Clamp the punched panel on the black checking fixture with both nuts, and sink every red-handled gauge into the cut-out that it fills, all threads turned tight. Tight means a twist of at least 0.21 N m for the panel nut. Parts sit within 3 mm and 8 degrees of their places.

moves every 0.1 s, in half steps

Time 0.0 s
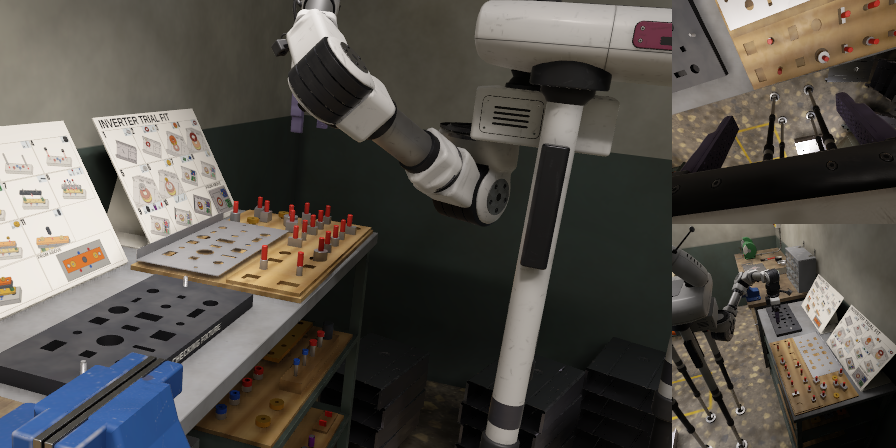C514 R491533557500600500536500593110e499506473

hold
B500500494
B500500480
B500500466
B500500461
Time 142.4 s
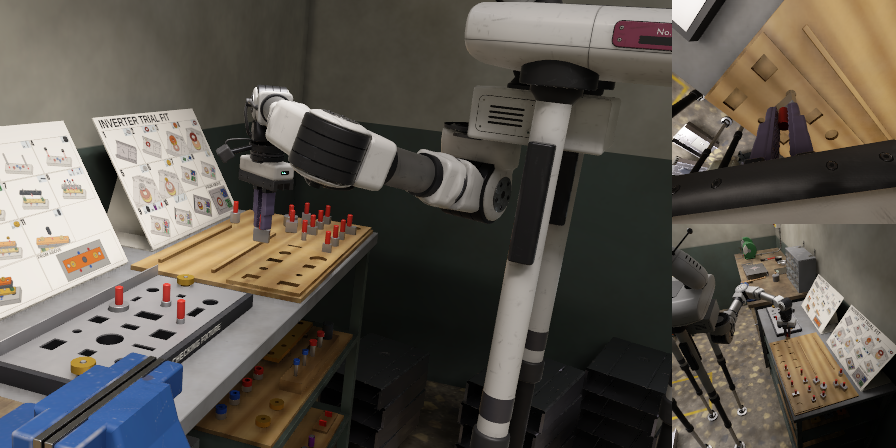C514 R472582551500600501432500574011e502529466

R466500391
R467500390
R465498389
R466498391
R466500391497498499500
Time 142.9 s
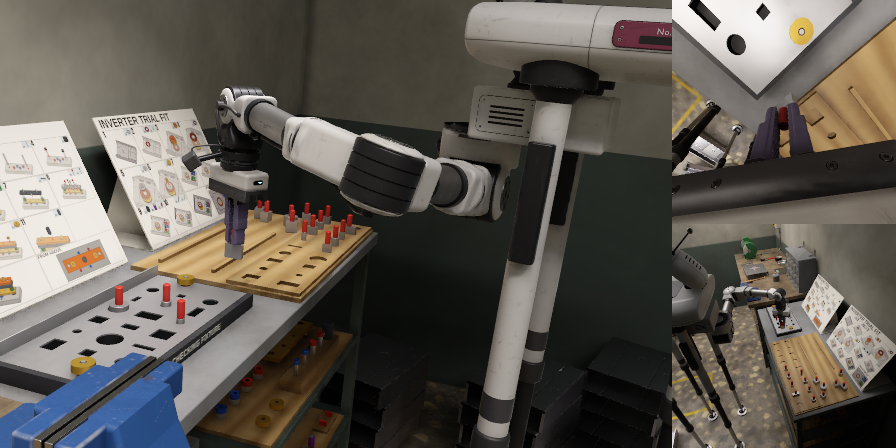C514 R463581521500600501432500574011e519533452

R466500391
R466500391498500501500
R466500391
R465500389
R465498389
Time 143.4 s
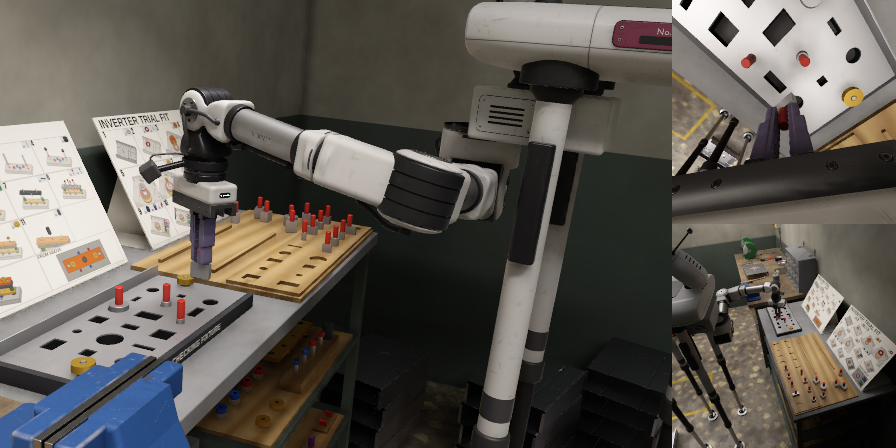C514 R454582492501600500432500574011e530536446

R466498391
R466500391
R466502393
R468514398
R472530412
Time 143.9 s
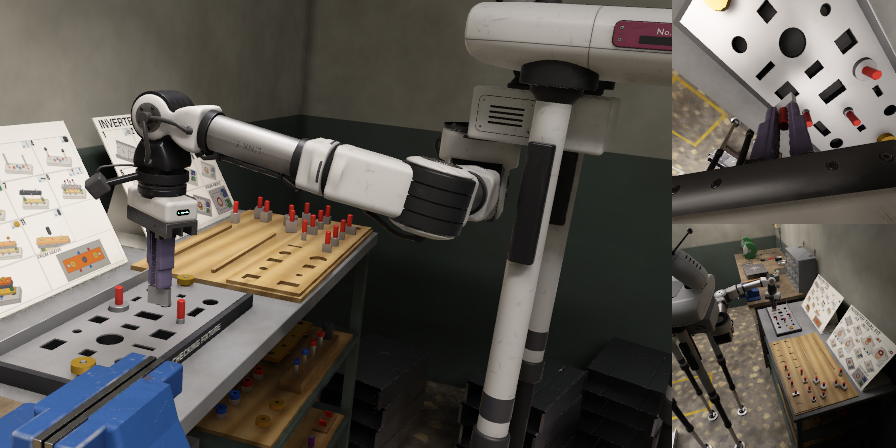C514 R447582466501600500432500573011e532538444

R481544447
R493546481
R498530501
hold
hold
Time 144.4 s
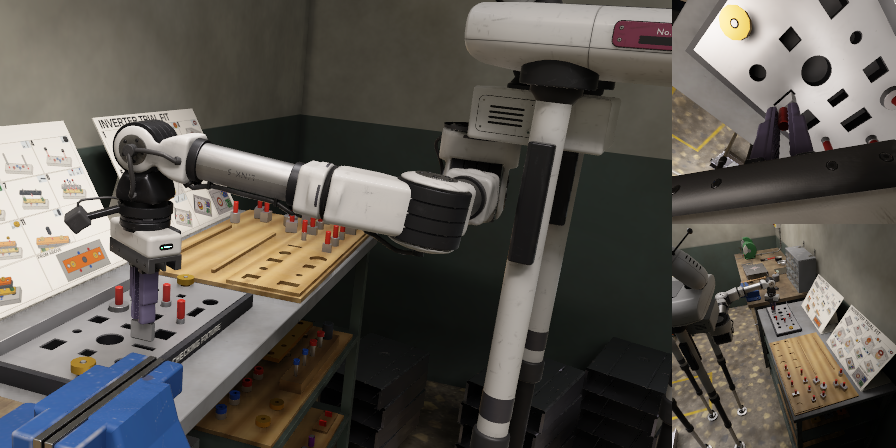C514 R444591456501600499432501573011e532542444

hold
R501500502
R503502503500502500500
R505504502
R503508503500502500500
R501510502
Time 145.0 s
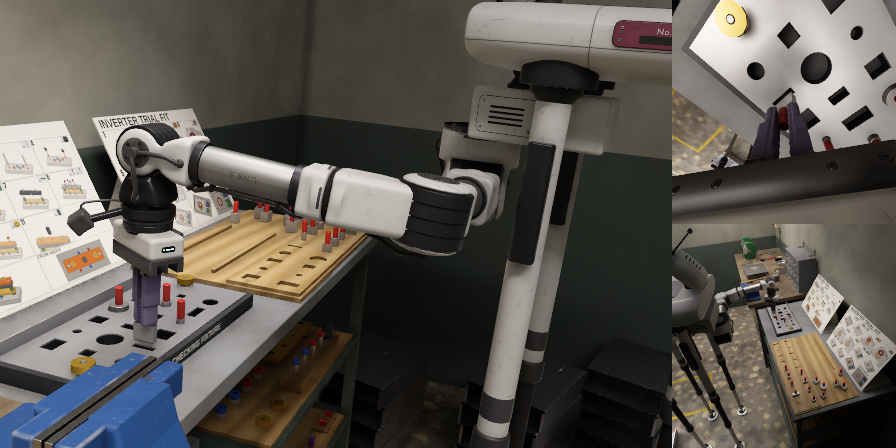C514 R444593457500600499433501574011e533542444

R500512500
R500510500
R500510500
R500512500
R500512500
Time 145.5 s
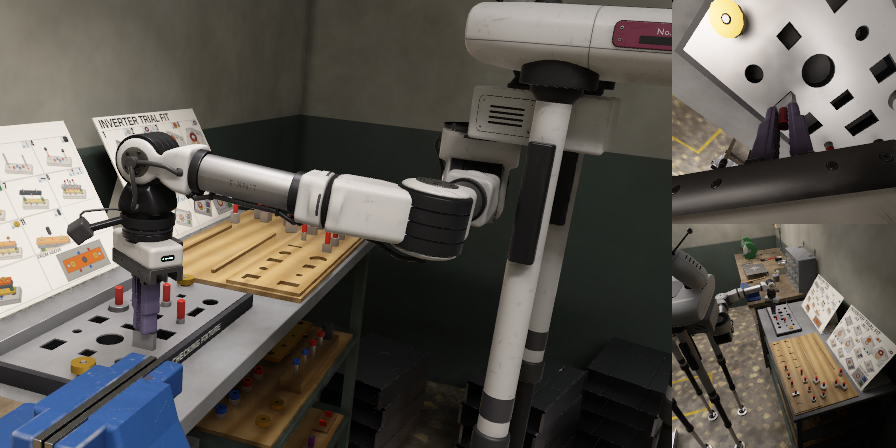C514 R444596457500600499433501574011e533543444

R500512500
R500512500
R500512500
R500512500
R501510502
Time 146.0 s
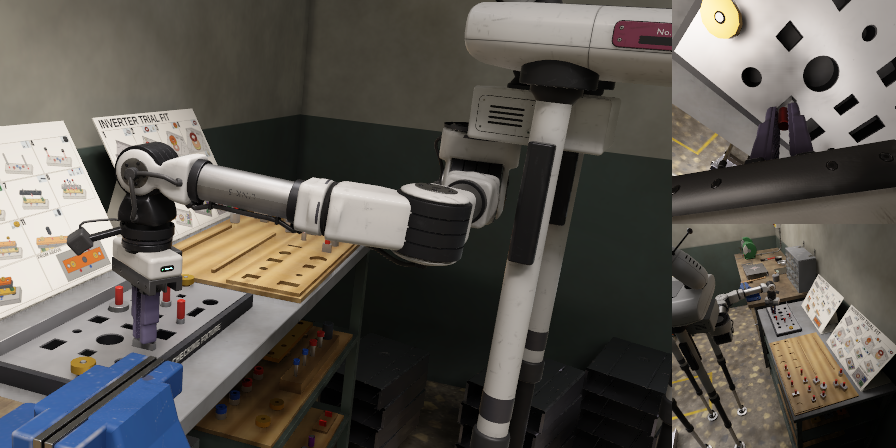C514 R444599457500600499433501574011e533545444

R501506502
hold
hold
R500500500500500500500
hold
hold
hold
R500500500500500500515
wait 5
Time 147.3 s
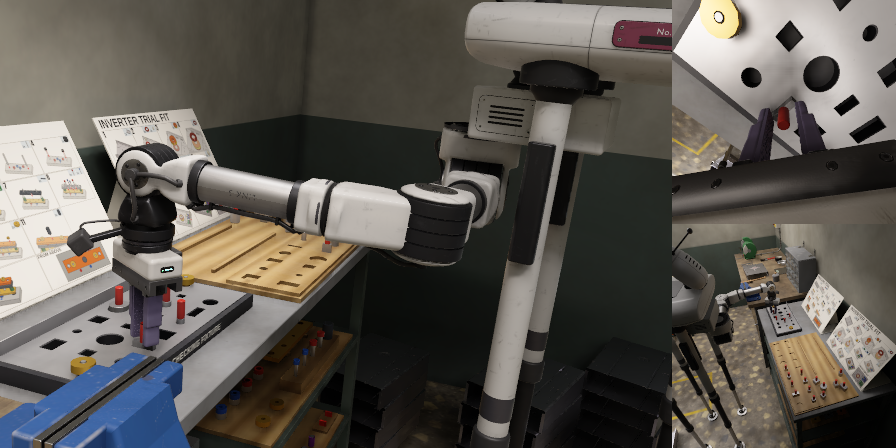C514 R444599457500600499433501575026e533545444

hold
hold
R501470502
R504444509
R519444542
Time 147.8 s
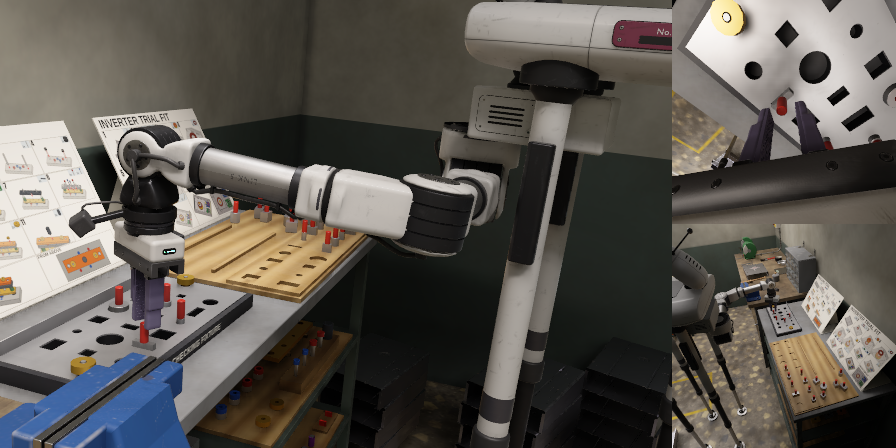C514 R445591458500600499433501574026e533542444

R537466578
R545486598
R547496604502500499504
R546500606
R546500606
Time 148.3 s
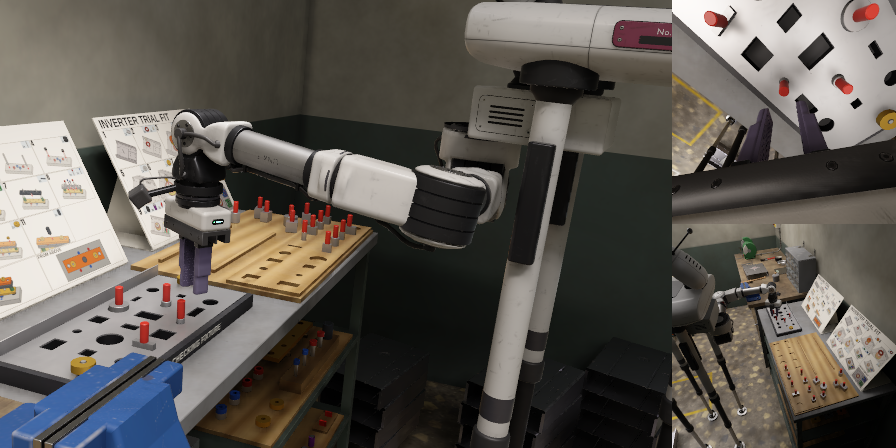C514 R455588482500600499433501574028e536539443

R549502608
R549502608
R549502608
R548500606
R546500606e454498520
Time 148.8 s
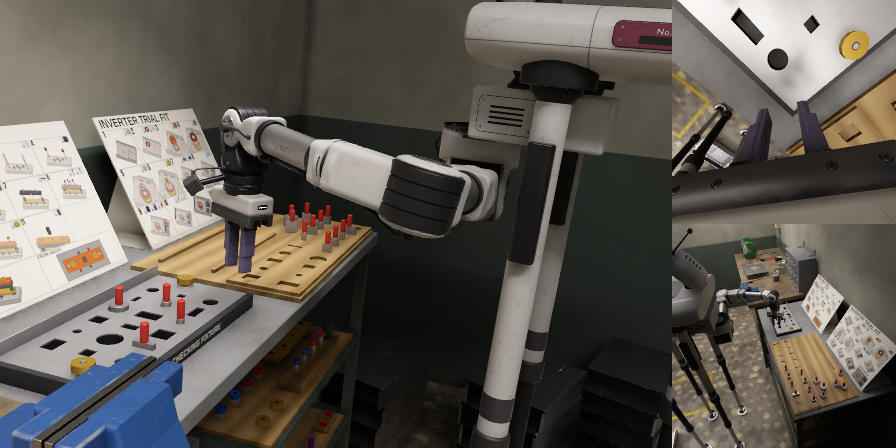C514 R468588510500600499433501574030e530537446

R546500606502498499500
R546502606
R548502606
R547500604
R547500604
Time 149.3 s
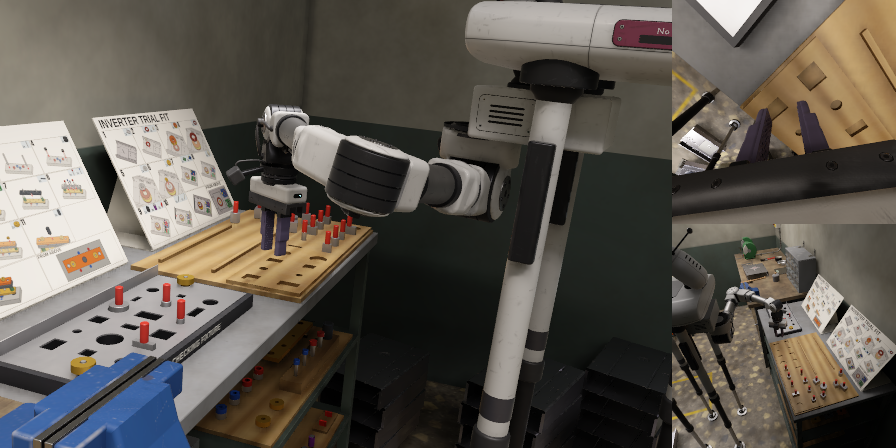C514 R481588541500600499432500574030e513534455

R546500606
R546500606
R548500606
R547500604
R547500604
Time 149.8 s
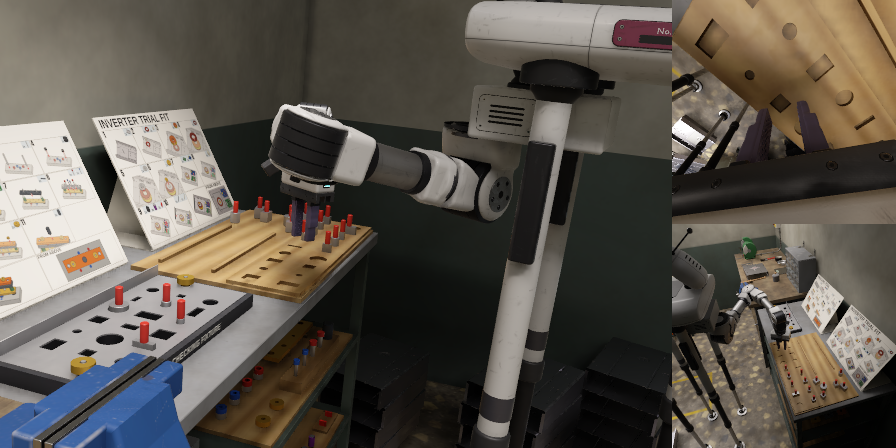C514 R493588569500600499432501574030e493529477

R546500605502500499500
R547500604
R545500598
R536500580
R525498557
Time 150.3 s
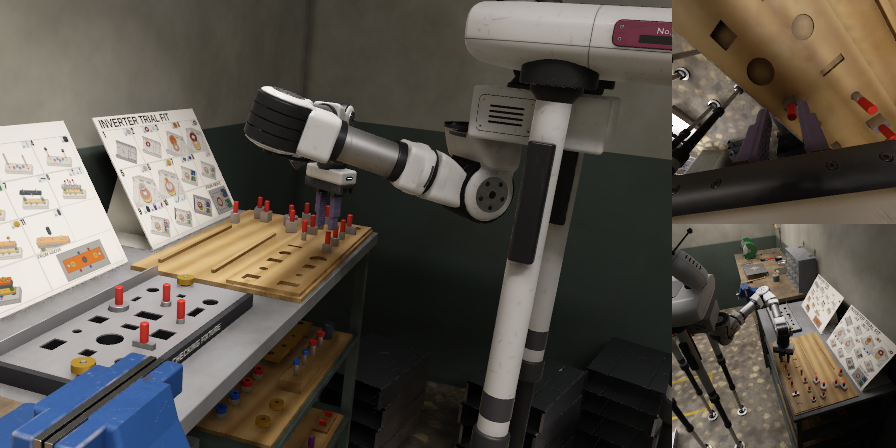C514 R504589594500600499433501574030e481524505

R514500529
R504500509
hold
hold
hold
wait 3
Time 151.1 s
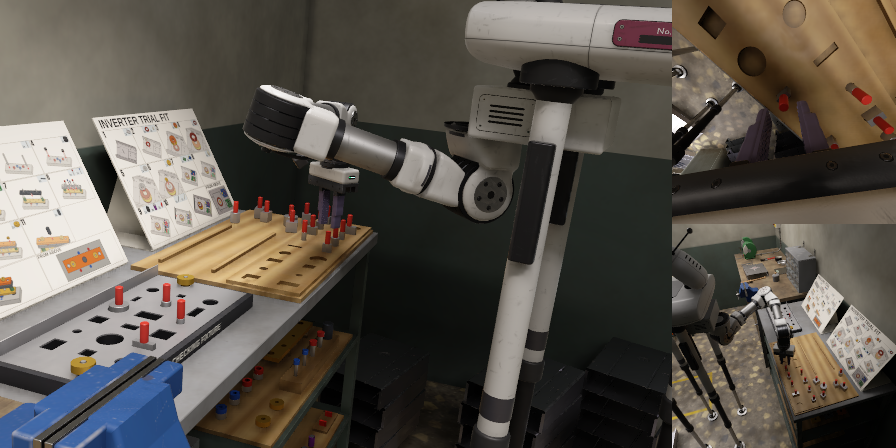C514 R505588596500600500433500574030e480524510

hold
R500522500
R502544499
R502548499
R500538500
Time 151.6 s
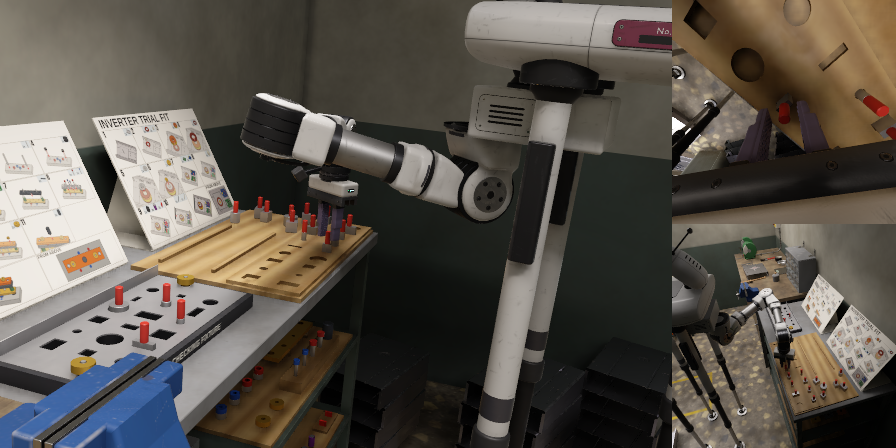C514 R505596596500600500433500574030e479527510

R500522500
hold
hold
R498500501502500499470
hold
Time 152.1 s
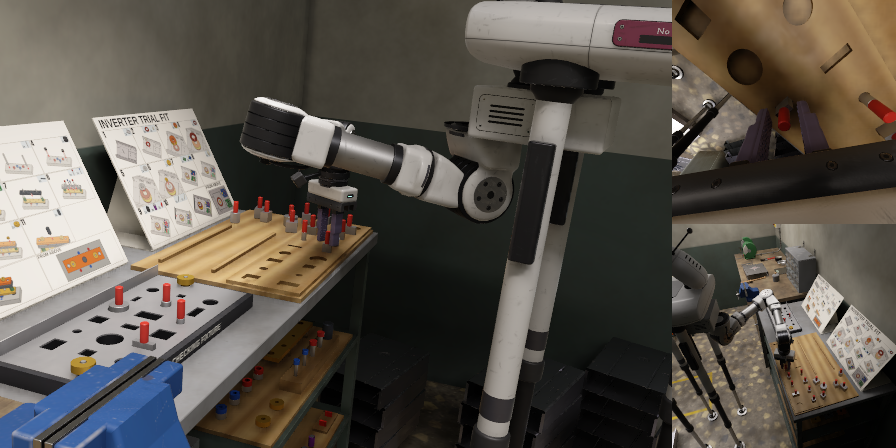C514 R505598596500600500433500574030e478529510

R500500500
hold
hold
hold
hold
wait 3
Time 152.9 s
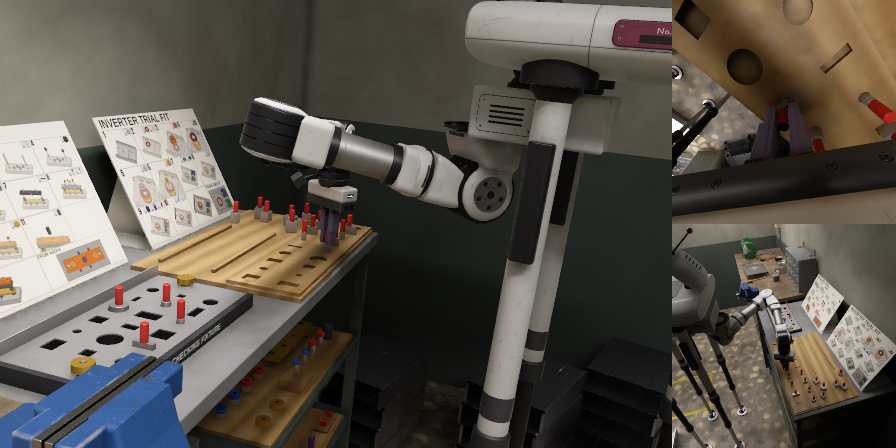C514 R505598596500600501433500574011e479529510

R500470500
R499440496
R490424487498496501500
R479430474498490501500
R463454456500478500500
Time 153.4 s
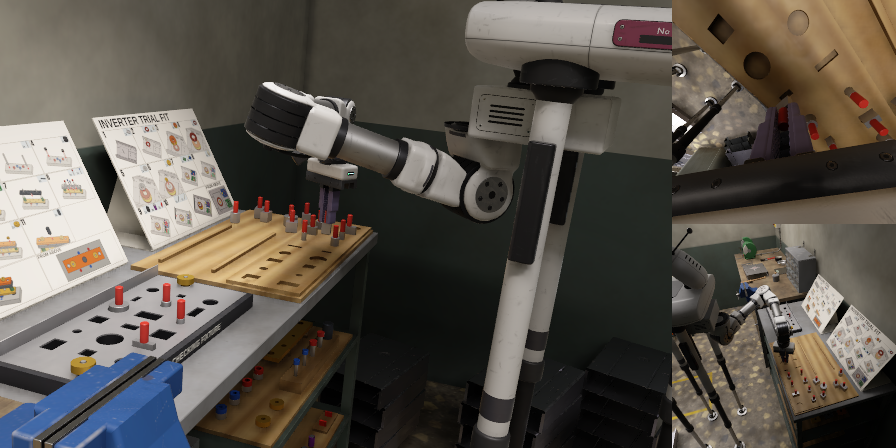C514 R503584593500600500430500571011e481522506

R452480439500470500500
R443494428500464500500
R440500425500462500500
R438500424500464500500
R438500424498464501500
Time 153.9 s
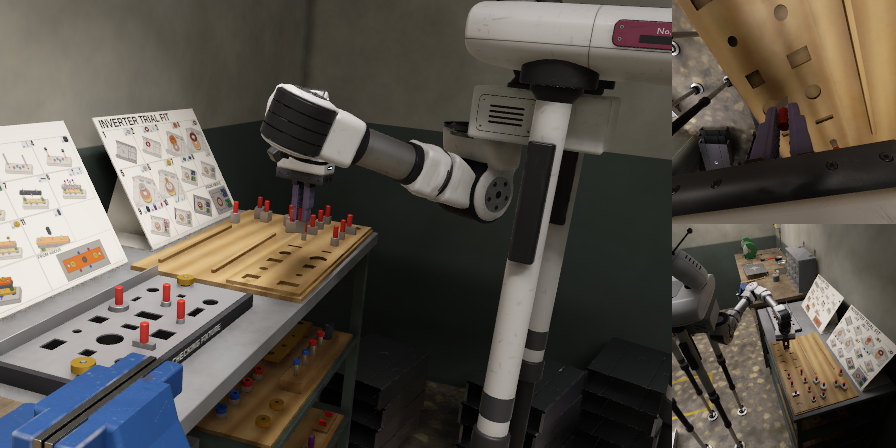C514 R488582575500600501411500546011e490522484

R439500423498464501500
R439500423498462501500
R437500422500462500500
R438500424500464500500
R439500423498464501500
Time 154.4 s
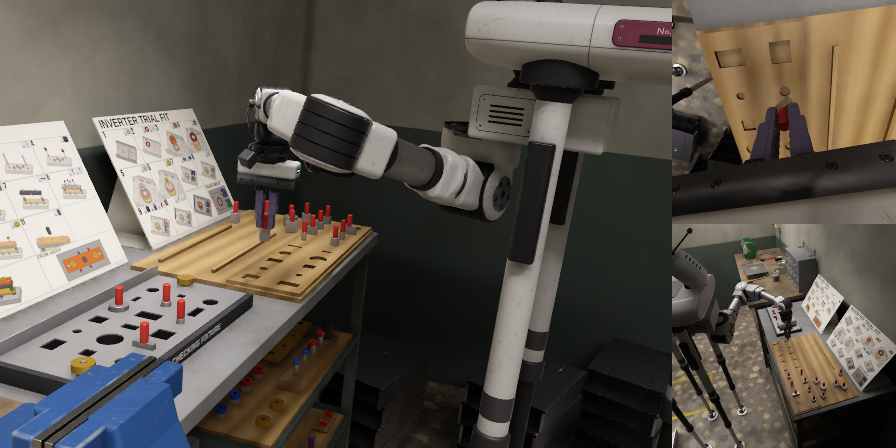C514 R472582554500600500401500514011e501524469

R438498424498464501500
R438498424500464500500
R438500424500464500500
R438500424498462501500
R438500424498462501500
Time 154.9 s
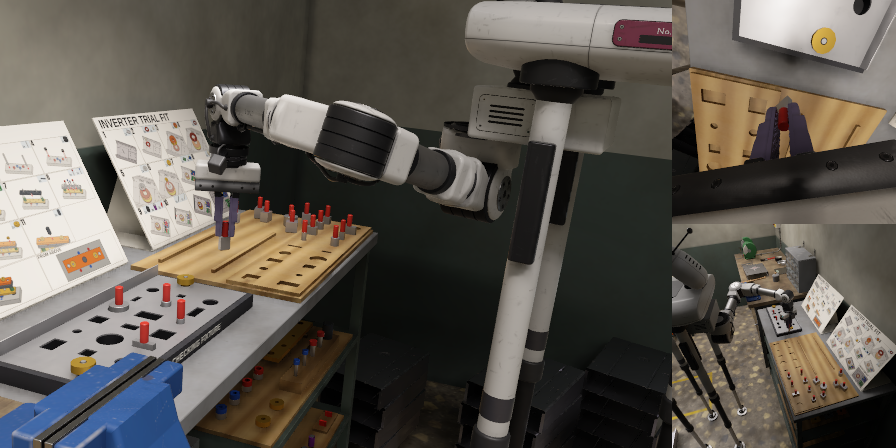C514 R456582533500600500402500480011e509524461

R439500423500464500500
R439498423500464500500
R439498423498464501500
R438500424498464501500
R442502428499464503500
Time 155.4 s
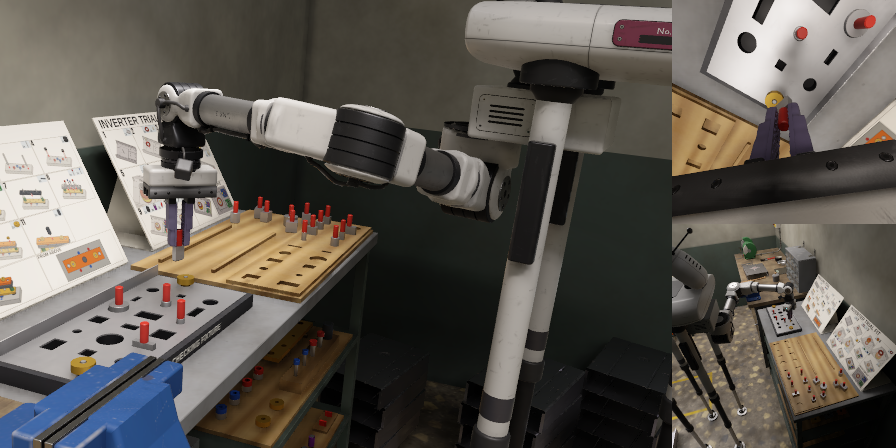C514 R440582512501600499414501449011e511525459

R446506433501464502500
R454520443500472500500
R463538455498482501500
R480546476498490501500
R493544492
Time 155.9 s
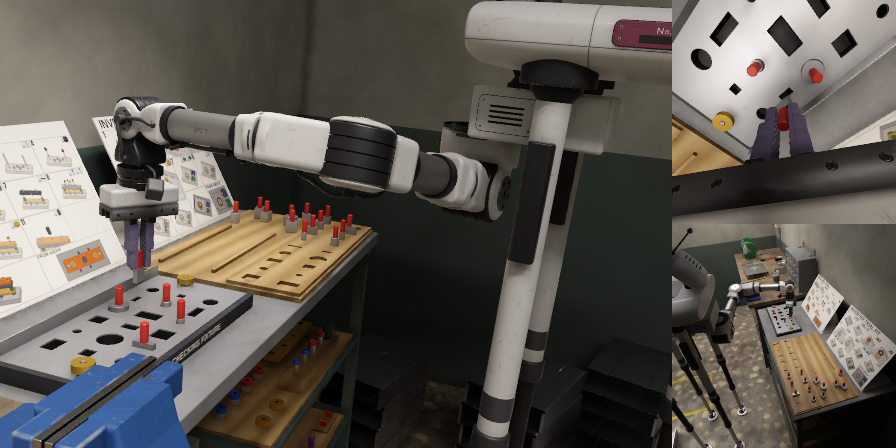C514 R429589499501600499427500431011e510529459

R498528501
hold
hold
hold
R500500500500502500500
R498502501501506502500
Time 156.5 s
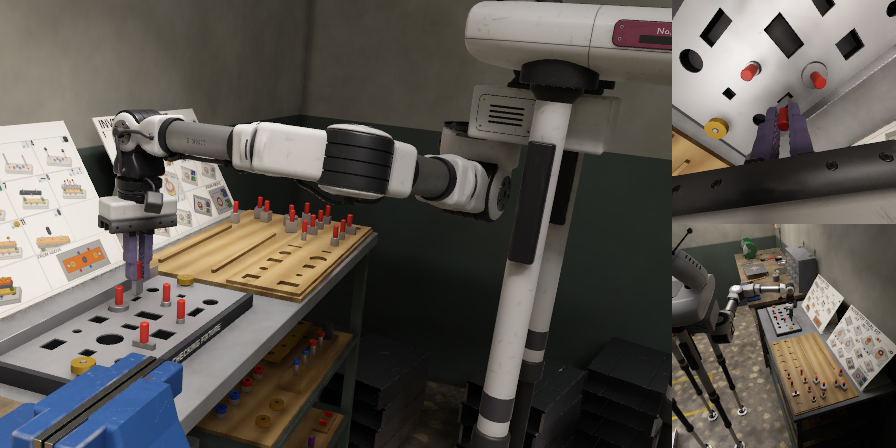C514 R429592499501600499427500431011e509531459

R498506501503508501500
R500508500
R500510500
R500512500
R500512500e499512498
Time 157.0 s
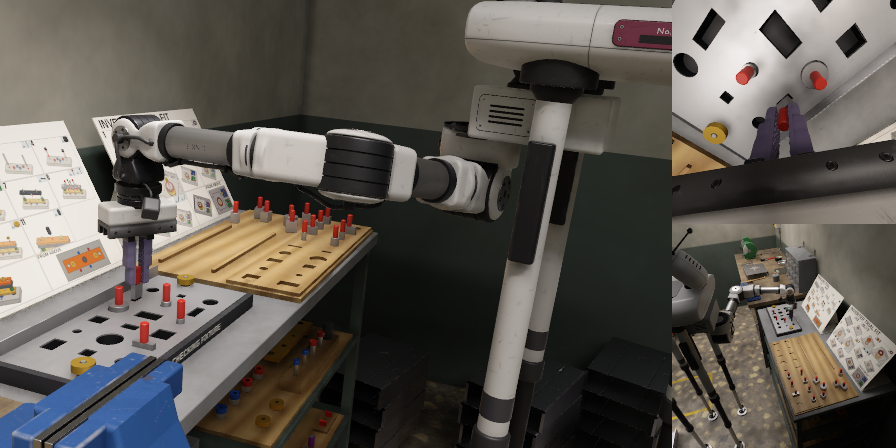C514 R429595499500600500425500434011e509532459

R500512500e499512498
R500510500e496506501
R500510500e496504501
R500510500e496506501
R500512500e501510497
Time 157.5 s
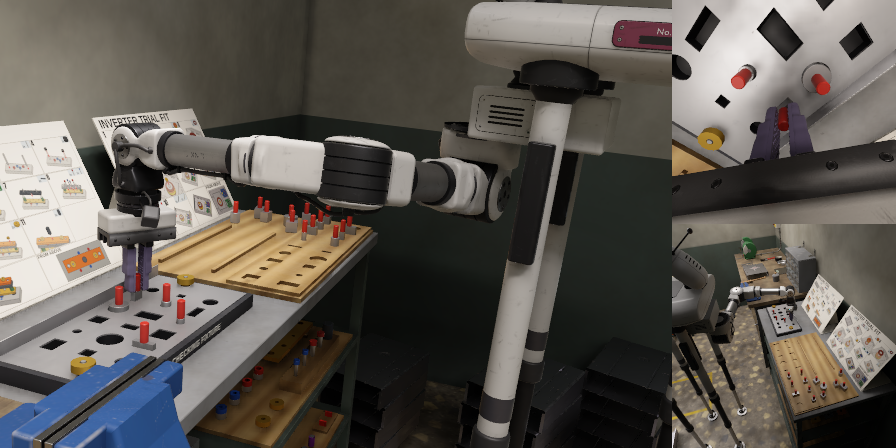C514 R429598499500600500425500434011e509534458

R500512500
hold
hold
R500502500500500500515
hold
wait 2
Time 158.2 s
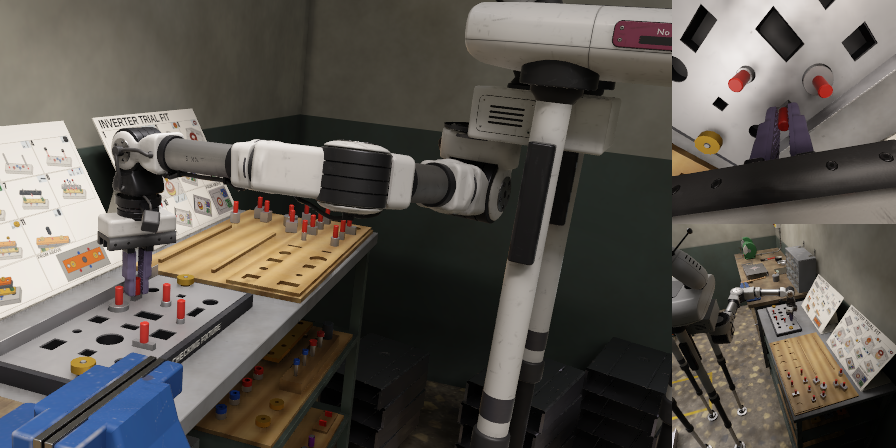C514 R429599499500600500425500434011e509536458

hold
hold
hold
hold
R500468500
R504440505500502500500
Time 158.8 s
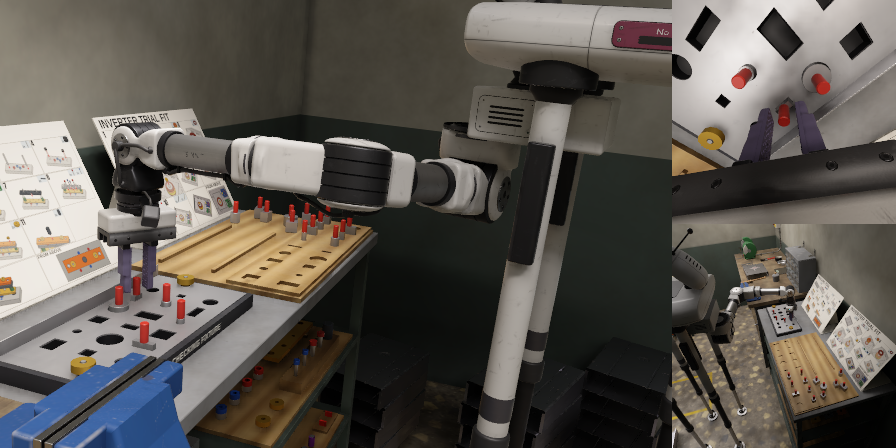C514 R429595499500600500425500434026e509535458

R518442529498512501500
R534464558499522498500
R543484582499530498500
R549496592500536500504
R553500597500538500500
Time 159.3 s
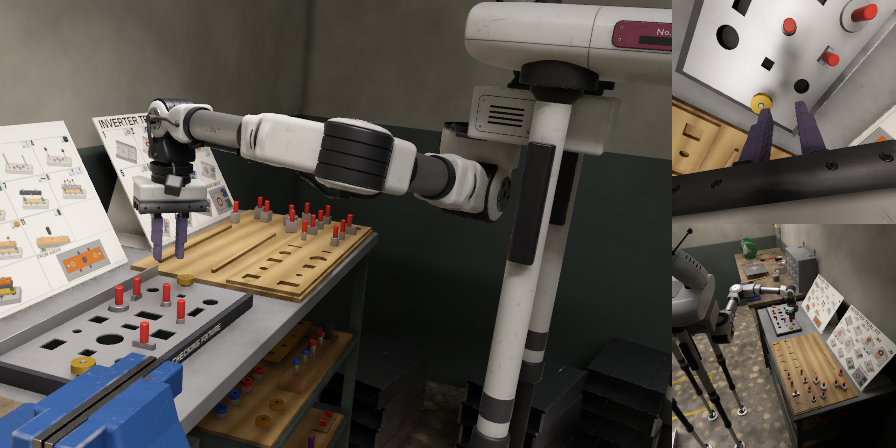C514 R439588517500600499411500454026e509529460

R554500599500538500500
R554500599500538500500
R554502599502538499500
R555500596502538499500
R555500596500536500500
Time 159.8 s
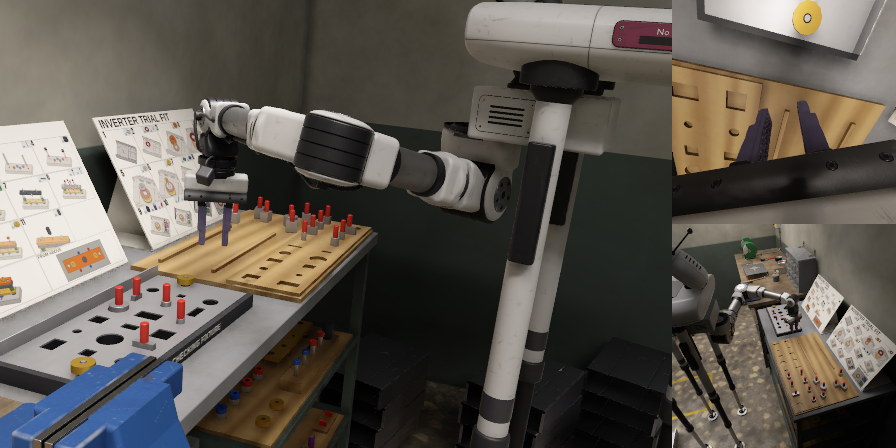C514 R453588544500600500401500488030e502528467

R553500597500536500500
R553502597501538497500
R553500597501538497500
R553500597500538500500
R553500597500538500500
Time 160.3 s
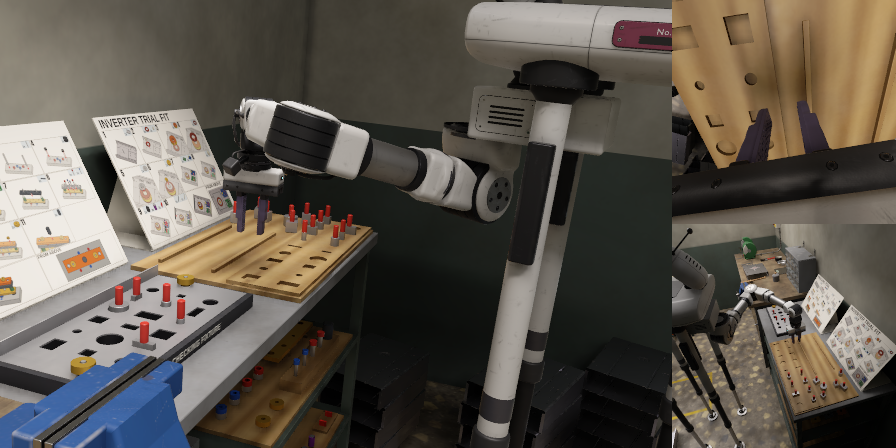C514 R467588570500600499403500522030e491527481

R553500597500538500500
R553500597502536499500
R553500597502536499500
R553500597502538499500
R553500597500538500500
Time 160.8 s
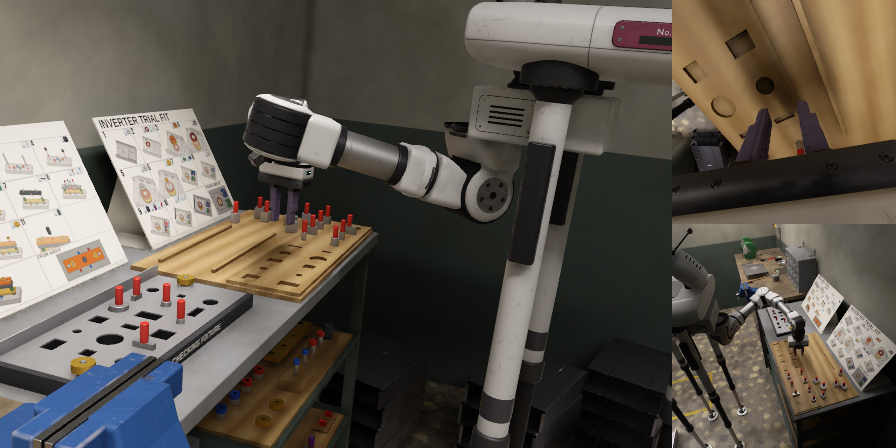C514 R481588596500600500416500554030e481527503

R553500597500536500500
R549500592500534500500
R540502574502528499500
R529500551502520499500
R515500526503510501500
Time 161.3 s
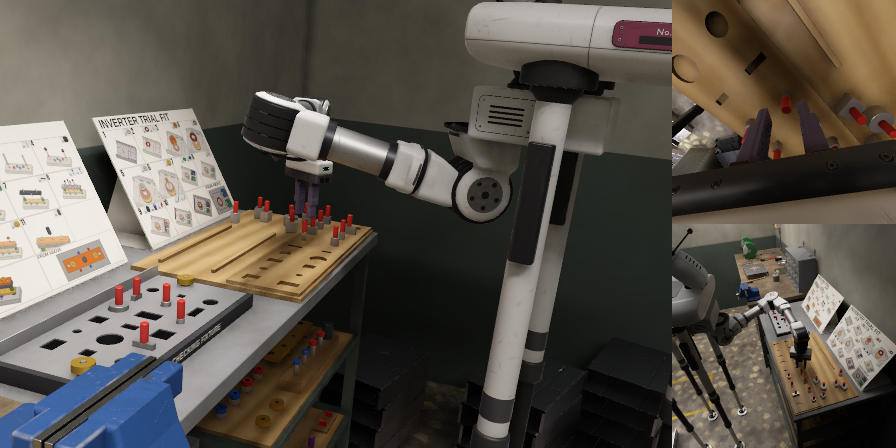C514 R491589615500600500432500573030e477528526

R506500509501504502500
hold
hold
R498522501
R498542501501500497500
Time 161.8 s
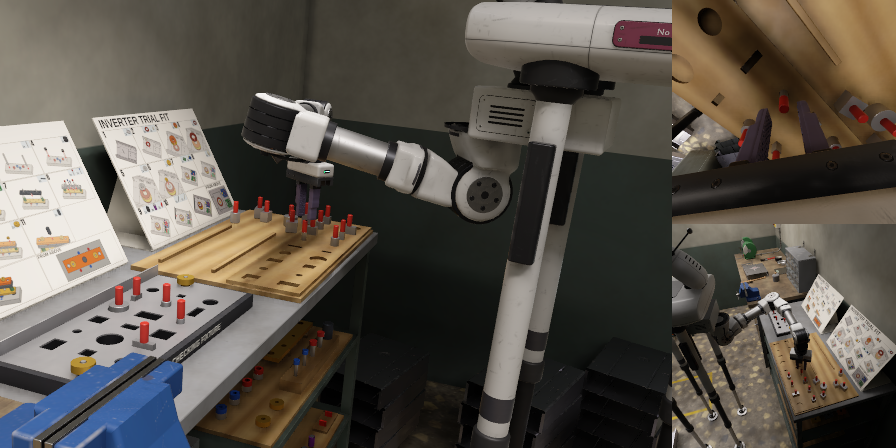C514 R491592616500600500432500574030e477528527

R500548500
R499538498
R500522500
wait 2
R500498500500500500470
hold
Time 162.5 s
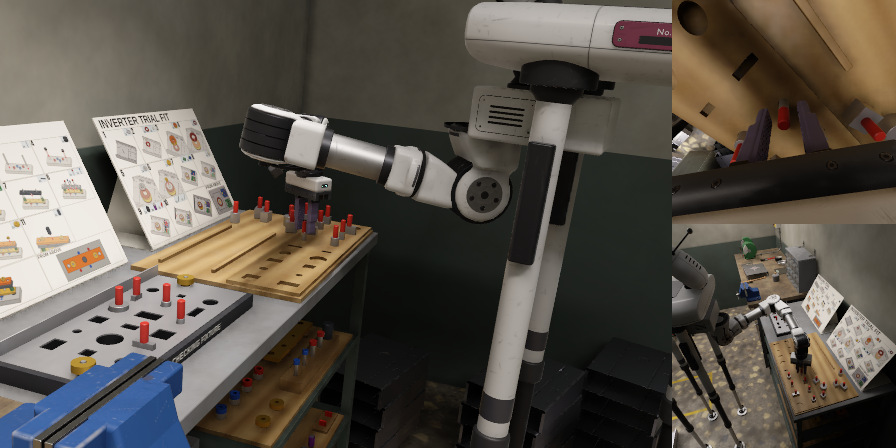C514 R491598616501600500433500574030e476533527

hold
hold
hold
hold
hold
hold
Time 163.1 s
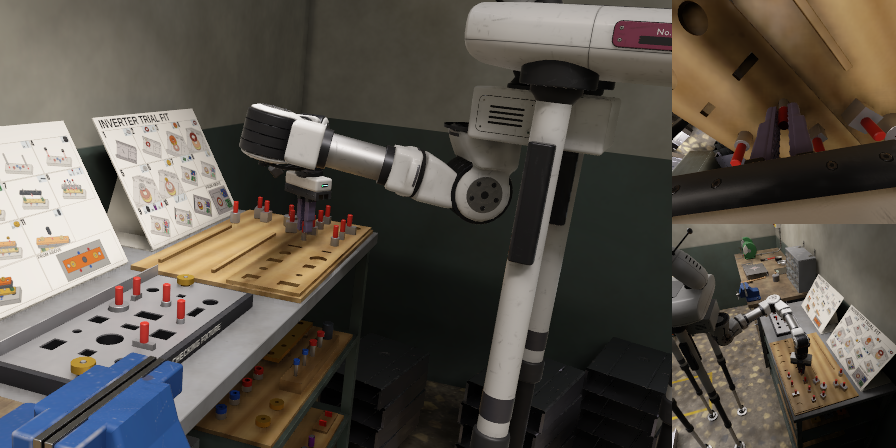C514 R491598616501600500433500574011e476532527

R500470500
R499440496e504478494
R490422480
R479428457
R466454430
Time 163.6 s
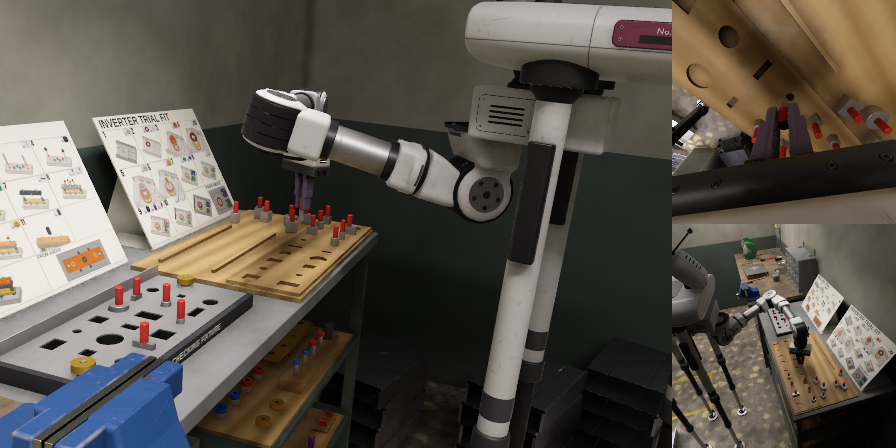C514 R488583610501600501433500574011e477527522

R456482410
R450496401
R450500401
R450500401
R450500401498500501500
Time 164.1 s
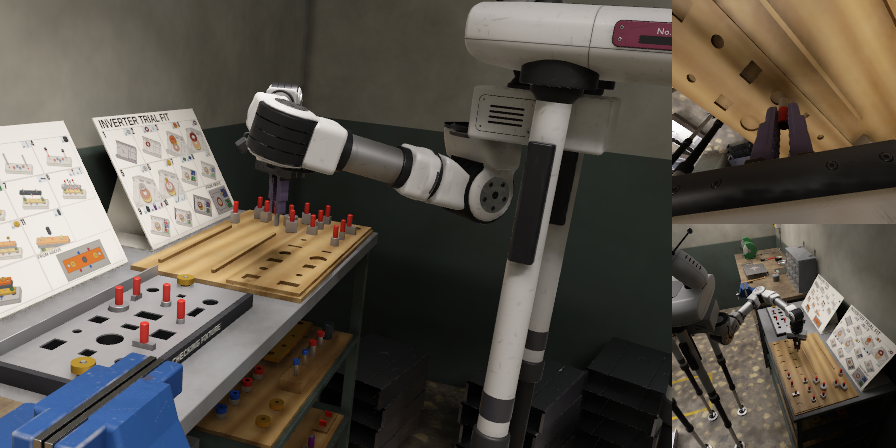C514 R475582583501600501433500574011e483528496

R450500401
R450500401
R450500401
R450500401498502501500
R450500401
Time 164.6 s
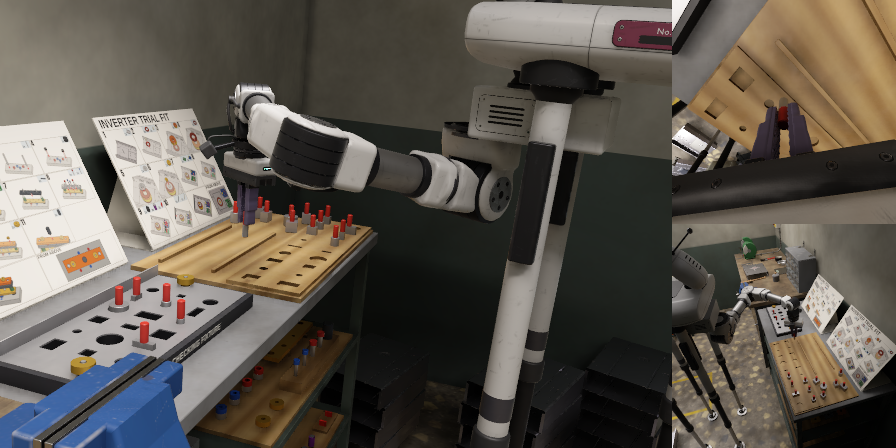C514 R464582560501600500433500574011e494531475

R450500401
R450500401
R450500401
R450500401
R450498401
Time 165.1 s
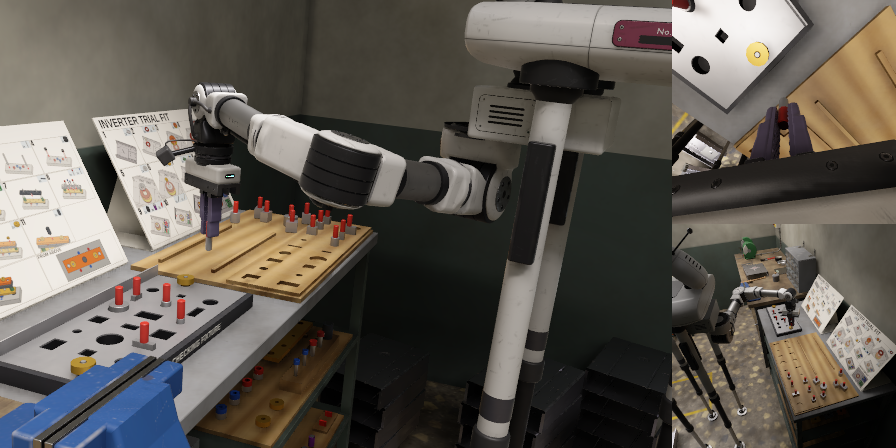C514 R450582531501600500433501575011e505534462

R450498401
R450500400
R450500400
R450500401
R450500401
